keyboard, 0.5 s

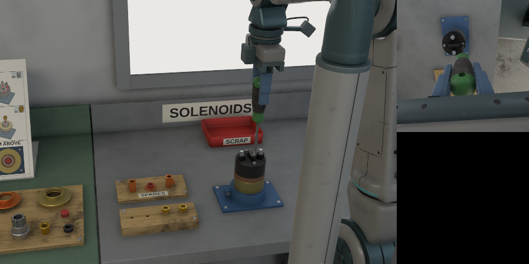R 143 445 1015, 0 100 0, 24 0 -97, 31. Base. Camera 730, 1 47 88, 100 -3 0

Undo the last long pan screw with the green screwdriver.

> f7 e14 x10
